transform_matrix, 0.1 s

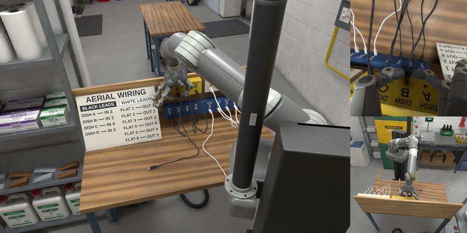R 565 455 220, 13 -7 -99, -44 89 -12, 17, tips 0 -21 158, 30 121 160, 0 19 160, -30 123 158. Base. Camera -557 218 944, 78 18 -59, 20 -98 -4
matrix: -0.891 -0.436 0.130 0.565 -0.447 0.892 -0.067 0.455 -0.087 -0.117 -0.989 0.220; gripper: 0.017; thumb: 0.000 -0.021 0.158; index: 0.030 0.121 0.160; middle: 0.000 0.019 0.160; ring: -0.030 0.123 0.158
base: 0.000 0.000 0.000

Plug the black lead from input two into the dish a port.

matrix: -0.890 -0.436 0.130 0.564 -0.447 0.892 -0.067 0.455 -0.087 -0.118 -0.989 0.226; index: 0.030 0.126 0.156; ring: -0.030 0.124 0.157
